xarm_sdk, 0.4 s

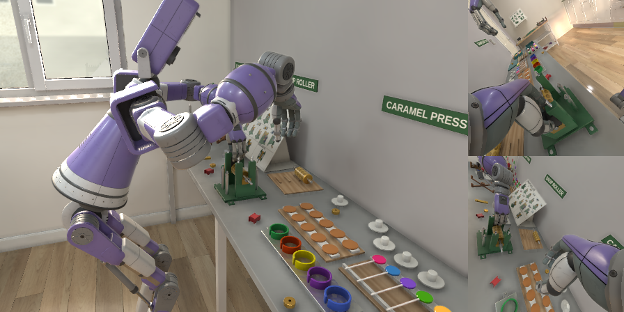R 418 -352 320, 0 0 -100, 76 65 0, 38, tips 15 20 124, 21 73 125, 4 73 126, -13 74 122. L 403 2 128, 0 0 -100, -1 100 0, 20, tips 15 -29 124, 21 -63 126, 4 -64 125, -13 -59 122. Base. Camera -25 -1156 592, 33 88 -35, 94 -34 1
right.set_servo_cartesian([418.2, -351.5, 320.5, 179.9, 0.0, 130.2])
right.set_gripper_position(338)
right.move_thumb(15.4, 20.0, 124.4)
right.move_index(21.0, 73.0, 125.5)
right.move_middle(3.6, 73.4, 125.5)
right.move_ring(-13.1, 73.6, 122.1)
left.set_servo_cartesian([402.6, 2.2, 127.6, 179.9, 0.1, -179.4])
left.set_gripper_position(176)
left.move_thumb(15.0, -28.8, 124.2)
left.move_index(21.3, -63.4, 125.7)
left.move_middle(4.4, -64.0, 125.5)
left.move_ring(-12.7, -59.3, 121.9)
base.move(0.0, 0.0, 0.0)

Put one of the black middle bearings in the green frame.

right.set_servo_cartesian([418.4, -351.5, 320.5, 179.8, 0.0, 130.2])
right.move_thumb(15.4, 20.1, 124.4)
right.move_middle(3.7, 73.1, 125.5)
right.move_ring(-13.0, 73.3, 122.1)
left.set_servo_cartesian([401.9, 2.9, 124.5, 179.8, 0.0, -179.3])
left.set_gripper_position(42)
left.move_thumb(16.2, -46.4, 119.0)
left.move_index(20.7, -52.2, 122.3)
left.move_middle(3.9, -57.3, 123.5)
left.move_ring(-12.3, -55.3, 120.7)
